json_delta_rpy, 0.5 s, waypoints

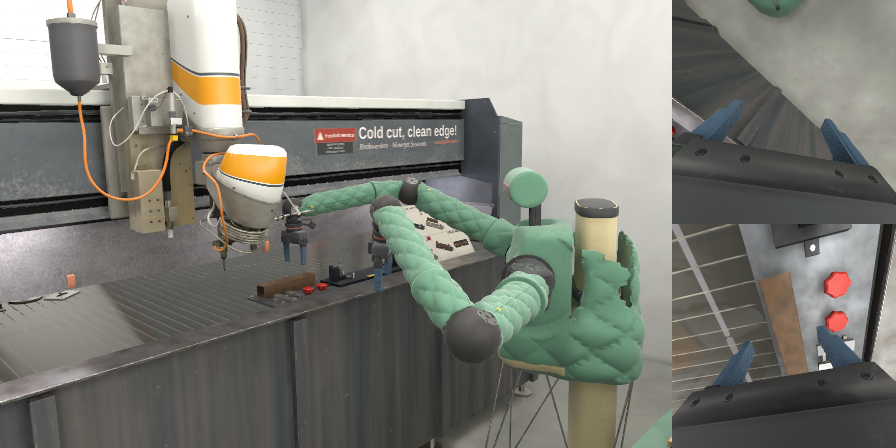R 963 -136 116, 0 0 -100, -89 46 0, 88. L 479 373 193, 10 -18 -98, 0 98 -18, 110. Base. Camera 90 1971 613, 31 -94 -15, -95 -31 -3

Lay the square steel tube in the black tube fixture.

{"right": {"position": {"x": 20.9, "y": 44.9, "z": -65.2}, "rotation": {"roll": 0.1, "pitch": -0.3, "yaw": 0.0}}, "left": {"position": {"x": 0.6, "y": 0.5, "z": -0.4}}, "base": {"forward": 0.0, "left": -0.1, "turn_left": 0.0}}
